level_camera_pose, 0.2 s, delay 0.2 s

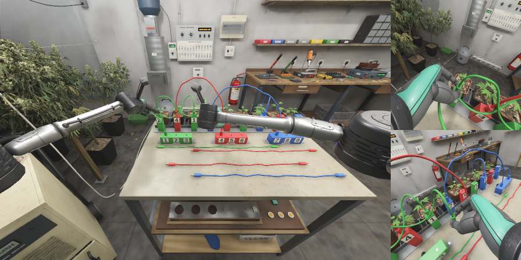R 46 304 510, -37 69 63, 85 -3 53, 1, tips 15 36 124, 16 60 125, 6 45 62, -10 43 56, -22 42 50. L -202 315 617, 55 67 50, 69 -2 -73, 1, tips 14 -36 124, 17 -59 126, 7 -45 63, -10 -43 56, -22 -42 51. Base. Head 0 28. Camera 450, 0 58 81, 100 0 0
R512576377463569563585497553001t500500500i500500500m500500500r500500500l500500500 L450579404555567550569498427001t500500500i500500500m500500500r500500500l500500500 B500500500 E500500

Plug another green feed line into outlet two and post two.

R512576377463569563585497553000t502512496i502488496m500499500l501499501 L450580404555567550569498427000t503485495i502517493
